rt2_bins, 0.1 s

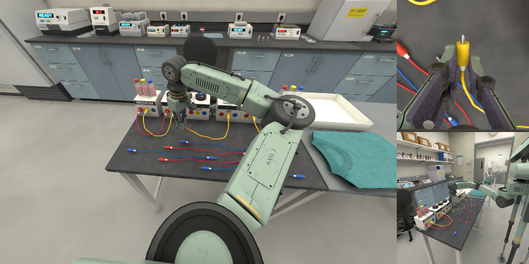R 680 123 83, 0 0 -100, 82 -57 0, 12. Base. Head 5 47. Camera 235 7 510, 68 6 -73, 9 -100 0

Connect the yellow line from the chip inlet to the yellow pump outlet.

0 132 124 128 126 128 114 254 128 128 128 128 128
